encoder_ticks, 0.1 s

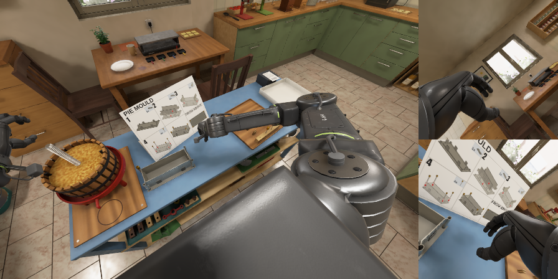R joints 56 61 -86 120 23 -67 82, 476 -228 161, 3 0 -100, 99 -12 3, 33, tips 13 16 105, 20 62 105, 5 61 105, -8 34 55, -18 33 50. L joints 77 74 -89 121 -19 -38 103, 590 259 403, 78 -13 -62, -61 11 -79, 32, tips 13 -17 105, 20 -62 106, 5 -61 105, -8 -34 55, -18 -33 50. Torso joints 851. Base. Head -31 55. Camera 115 -38 711, 49 -30 -82, -52 -85 0
2686,2741,1073,3417,2311,1290,2982,33,13,16,105,20,62,105,5,61,105,-8,34,55,-18,33,50,2919,2892,1031,3424,1830,1613,3216,32,13,-17,105,20,-62,106,5,-61,105,-8,-34,55,-18,-33,50,851,0,0,2048,1690,2670

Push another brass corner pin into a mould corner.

2676,2875,1078,3417,2340,1362,2988,33,12,16,105,20,62,105,5,61,105,-8,34,55,-17,33,50,2920,2892,1031,3424,1831,1613,3215,32,13,-17,105,19,-63,105,5,-61,105,-8,-34,55,-17,-33,50,851,0,0,2048,1692,2670
